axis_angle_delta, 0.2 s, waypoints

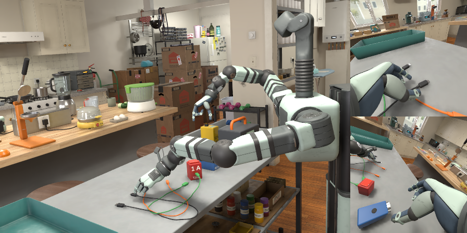R 456 -301 229, -4 36 -93, 100 8 -1, 46, tips 12 -1 105, 13 80 105, 5 36 63, -9 34 55. L 699 79 34, 55 -33 -77, -51 -86 0, 20, tips 13 -17 105, 13 -62 106, 5 -37 62, -9 -34 55. Base. Camera 380 1297 573, 13 -97 -20, -99 -11 -7

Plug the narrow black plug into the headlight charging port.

right position: 0.0 0.0 0.0; gripper: 4.6; thumb: 0.0 0.0 0.0; index: 0.0 0.0 0.0; middle: 0.0 0.0 0.0; ring: 0.0 -0.1 0.0
left position: 1.0 -0.4 -0.9; rotation: -0.17 -0.35 0.92 1.1; gripper: 0.8; thumb: 0.0 -1.0 -0.2; index: 0.1 1.0 -0.2; middle: 0.0 0.0 -0.2; ring: 0.0 0.0 -0.1
base: 0.0 0.0 0.0
